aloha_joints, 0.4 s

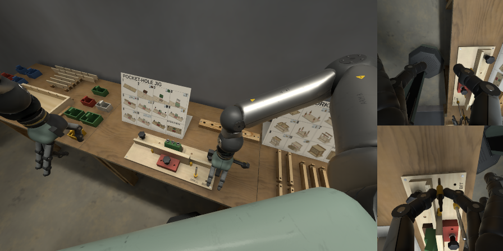R joints 93 43 -118 135 -69 -17 30, 331 -189 115, 0 0 -100, -86 51 0, 7, tips 0 -13 145, 23 78 145, 0 12 146, -23 78 145. L joints 132 58 -134 117 -74 15 -73, 464 343 276, 1 0 -100, 80 -60 1, 44, tips 0 32 145, 23 -100 132, 0 -30 146, -23 -103 129. Torso joints 855. Base. Head -12 53. Camera 128 -15 733, 59 -12 -80, -20 -98 0
[2.303, 1.004, -2.340, 2.043, -1.285, 0.259, -1.277, 0.35, 0.000, 0.032, 0.145, 0.023, -0.100, 0.132, 0.000, -0.030, 0.146, -0.023, -0.103, 0.129, 1.616, 0.751, -2.065, 2.361, -1.208, -0.302, 0.516, 0.06, 0.000, -0.013, 0.145, 0.023, 0.078, 0.145, 0.000, 0.012, 0.146, -0.023, 0.078, 0.145, 0.855, 0.000, 0.000, 0.000, -0.205, 0.918]

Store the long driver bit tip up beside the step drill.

[2.304, 1.004, -2.340, 2.045, -1.285, 0.259, -1.275, 0.36, 0.000, 0.032, 0.145, 0.023, -0.103, 0.128, 0.000, -0.030, 0.146, -0.023, -0.103, 0.128, 1.545, 0.562, -2.037, 2.353, -1.227, -0.350, 0.704, 0.00, 0.000, -0.001, 0.139, 0.023, 0.078, 0.145, 0.000, -0.008, 0.137, -0.023, 0.079, 0.145, 0.855, 0.000, 0.000, 0.000, -0.205, 0.918]
